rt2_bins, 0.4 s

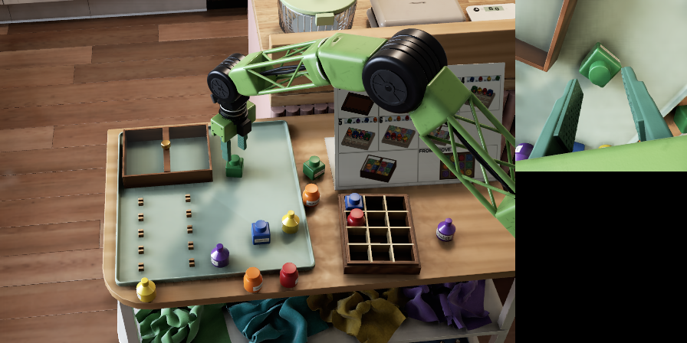R 1039 -128 73, 0 0 -100, -23 -97 0, 45. Base. Camera 333 1046 1436, 33 -61 -72, -88 -48 0

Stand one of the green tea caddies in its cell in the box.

0 127 129 106 128 128 128 144 128 128 128
